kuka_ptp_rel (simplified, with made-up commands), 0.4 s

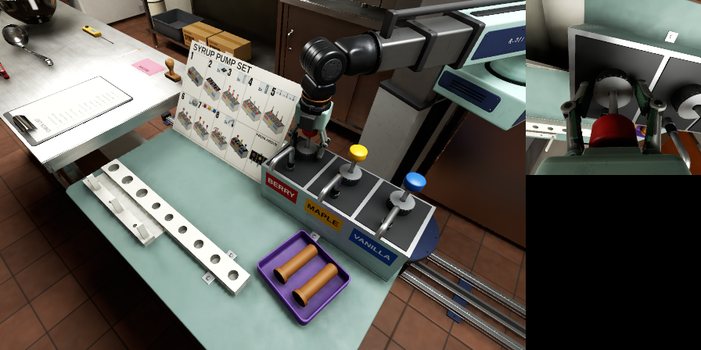R joints 101 89 86 86 0 -89 -44, -69 -620 150, 0 0 -100, 83 55 0, 61. Torso joints 705. Base. Camera 323 -987 634, -57 35 -75, 50 86 2

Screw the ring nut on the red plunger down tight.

PTP_REL {A1 0.01, A2 0.00, A3 0.0, A4 0.0, A5 0.04, A6 0.00, A7 -0.40}
GRIP(44.1)
